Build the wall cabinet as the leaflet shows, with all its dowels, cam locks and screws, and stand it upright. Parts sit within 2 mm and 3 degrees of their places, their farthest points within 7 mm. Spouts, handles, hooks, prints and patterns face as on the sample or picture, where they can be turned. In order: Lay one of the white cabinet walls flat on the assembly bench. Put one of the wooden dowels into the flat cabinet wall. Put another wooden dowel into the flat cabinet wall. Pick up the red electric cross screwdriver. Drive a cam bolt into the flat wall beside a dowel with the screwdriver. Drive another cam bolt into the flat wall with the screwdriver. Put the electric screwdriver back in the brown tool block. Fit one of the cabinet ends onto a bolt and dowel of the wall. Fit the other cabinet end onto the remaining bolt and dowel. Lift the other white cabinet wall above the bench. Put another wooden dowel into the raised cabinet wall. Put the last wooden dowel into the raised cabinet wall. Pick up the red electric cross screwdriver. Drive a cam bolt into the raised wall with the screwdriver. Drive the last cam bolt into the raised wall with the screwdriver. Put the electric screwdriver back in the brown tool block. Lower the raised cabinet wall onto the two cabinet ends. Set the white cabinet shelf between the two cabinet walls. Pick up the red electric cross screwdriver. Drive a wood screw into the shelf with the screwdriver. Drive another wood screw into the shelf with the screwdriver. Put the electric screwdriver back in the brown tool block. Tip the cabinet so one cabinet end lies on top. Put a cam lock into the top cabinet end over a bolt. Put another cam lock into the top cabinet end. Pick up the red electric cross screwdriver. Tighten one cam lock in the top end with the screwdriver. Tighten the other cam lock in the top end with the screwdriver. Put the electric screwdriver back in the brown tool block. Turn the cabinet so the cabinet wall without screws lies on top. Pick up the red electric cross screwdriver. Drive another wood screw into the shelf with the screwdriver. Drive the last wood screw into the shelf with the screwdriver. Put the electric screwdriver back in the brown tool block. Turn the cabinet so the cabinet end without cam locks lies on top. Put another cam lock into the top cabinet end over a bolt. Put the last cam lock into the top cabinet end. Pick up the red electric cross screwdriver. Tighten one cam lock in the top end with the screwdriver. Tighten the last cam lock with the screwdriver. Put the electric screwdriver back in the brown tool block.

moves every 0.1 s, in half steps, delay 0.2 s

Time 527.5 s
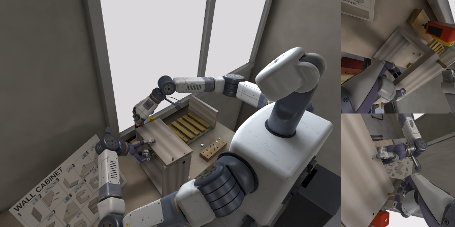C539 R473685456466590526441500419000t518537607i519556608m507544574r490540566l479539560e580647483 L488695428589499545500400498038t515480624i524427625m506427626r490460566l479461559e469680327

Rt500503500
R500502500t500504500
Rt500502499
R500502500t500504497i501495497l500500499
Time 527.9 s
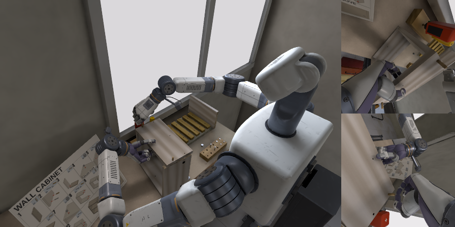C539 R473685456466590526441500419000t517539607i519552608m507544574r490540566l479539560e580647483 L488695428589499545500400498038t515480624i524427625m506427626r490460566l479461559e469680327

Rt501502498i501496498m500500497r500500497l500500498
Rl501500497
Rt500502499m500500497r500500497
Rt500502499m500500497r500501498l500501498
R500502500r500501498
